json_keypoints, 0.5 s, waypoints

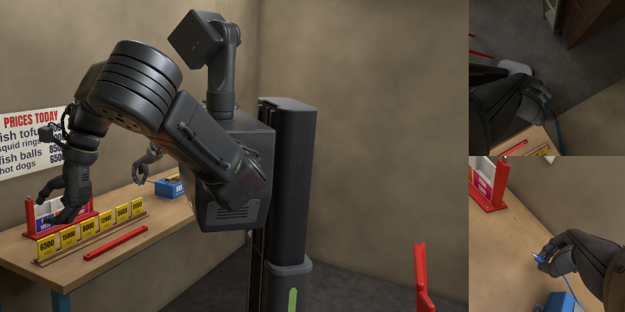R 199 -693 83, 3 4 -100, 82 -58 0, 7, tips 13 29 104, 21 49 105, 7 48 105, -8 35 48, -18 35 44. L 412 104 302, 71 -33 -61, 45 -45 77, 26, tips 12 -20 105, 20 -59 105, 5 -58 105, -9 -34 56, -18 -33 50. Base. Camera 272 932 627, -26 -93 -26, -97 26 4
{"right": {"points": [196.0, -697.6, 203.3, 188.3, -684.9, 83.5, 210.4, -700.6, 83.5], "thumb": [12.9, 29.1, 104.3], "index": [20.5, 49.3, 105.0], "middle": [7.2, 48.3, 105.3], "ring": [-8.3, 34.9, 47.8], "little": [-18.3, 34.6, 43.6]}, "left": {"points": [326.5, 144.2, 375.7, 422.6, 93.5, 319.9, 401.8, 114.5, 284.2], "thumb": [12.4, -19.5, 104.7], "index": [19.9, -58.5, 105.2], "middle": [5.0, -58.4, 105.5], "ring": [-8.5, -34.0, 55.5], "little": [-18.0, -32.5, 50.0]}, "base": [0.0, 0.0, 0.000]}

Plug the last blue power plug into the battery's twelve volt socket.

{"right": {"points": [201.8, -725.4, 363.0, 195.3, -709.8, 243.8, 209.7, -723.7, 242.9], "thumb": [14.9, 52.9, 94.4], "index": [17.9, 38.7, 101.0], "middle": [4.3, 37.2, 100.1], "ring": [-8.4, 35.0, 47.6], "little": [-18.3, 35.6, 42.6]}, "left": {"points": [326.3, 144.4, 375.1, 422.7, 93.5, 319.9, 402.0, 114.1, 284.1], "thumb": [12.5, -19.4, 104.6], "index": [19.9, -58.3, 105.2], "ring": [-8.6, -34.3, 54.7], "little": [-17.4, -32.6, 49.3]}, "base": [0.5, -0.1, 0.000]}
